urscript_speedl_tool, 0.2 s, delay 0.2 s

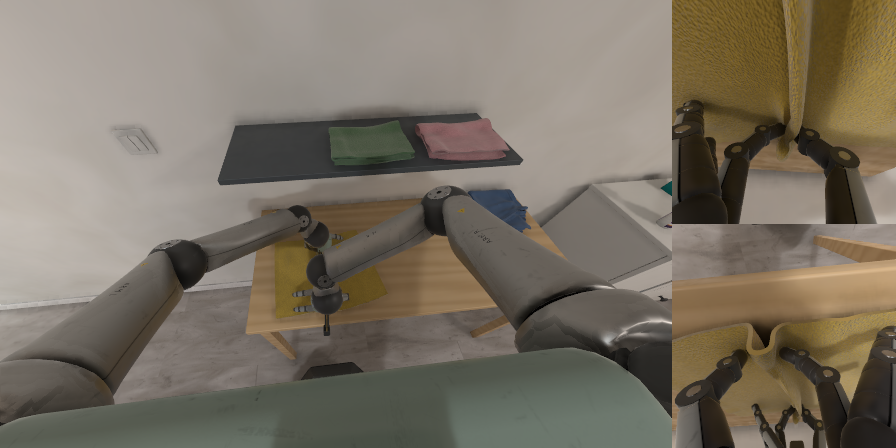R -31 747 261, -5 95 31, -99 -2 -10, 35, tips 0 -51 144, 23 100 132, 0 2 146, -23 102 129. L -63 746 471, -3 91 41, -100 1 -9, 2, tips 0 15 145, 23 -90 139, 0 -5 146, -23 -87 141. Base. Head -6 52. Camera 766, 0 79 61, 100 0 0

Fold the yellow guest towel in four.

speedl(in_tool([0.000, 0.000, 0.000, 0.00, 0.00, 0.00]), a=5) # right
rq_move(255) # right
set_thumb([0.000, 0.037, -0.014]) # right
set_index([0.000, -0.025, 0.020]) # right
set_middle([0.000, -0.022, -0.012]) # right
set_ring([0.000, -0.016, 0.014]) # right
speedl(in_tool([0.000, 0.000, 0.000, 0.00, 0.00, 0.00]), a=5) # left
rq_move(255) # left
set_thumb([0.000, 0.000, 0.000]) # left
set_index([0.000, 0.006, 0.005]) # left
set_middle([0.000, 0.000, 0.000]) # left
set_ring([0.000, 0.006, 0.002]) # left
set_base([0.000, 0.000, 0.00])
set_head([0.00, 0.00])
